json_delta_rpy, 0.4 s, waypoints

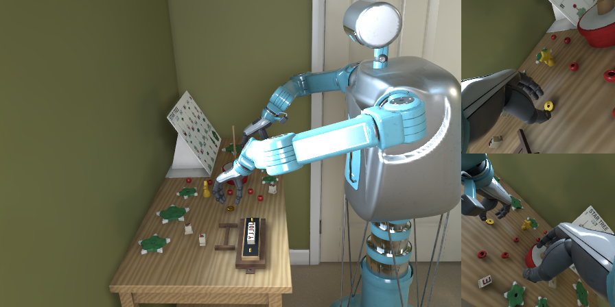R 452 -180 148, 0 1 -100, 100 1 0, 38, tips 15 11 124, 15 83 125, 6 44 74. L 536 -15 43, 0 0 -100, -97 25 0, 36, tips 15 -22 125, 24 -72 125, 6 -72 125. Base. Camera 373 1208 729, 11 -92 -38, -99 -9 -7

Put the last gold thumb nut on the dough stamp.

{"right": {"thumb": {"thumb_x": -0.2, "thumb_y": 0.1, "thumb_z": 0.0}, "index": {"index_x": 0.0, "index_y": 0.5, "index_z": 0.2}, "middle": {"middle_x": 0.0, "middle_y": 0.2, "middle_z": -0.7}}, "left": {"position": {"x": 0.3, "y": 0.4, "z": -27.1}, "rotation": {"roll": 0.0, "pitch": -0.1, "yaw": 0.0}, "grip": 0.22, "thumb": {"thumb_x": 0.1, "thumb_y": -7.3, "thumb_z": 0.0}, "index": {"index_x": 0.0, "index_y": 8.1, "index_z": 0.0}, "middle": {"middle_x": 0.0, "middle_y": 8.1, "middle_z": 0.0}}, "base": {"forward": 0.0, "left": 0.3, "turn_left": 0.0}}
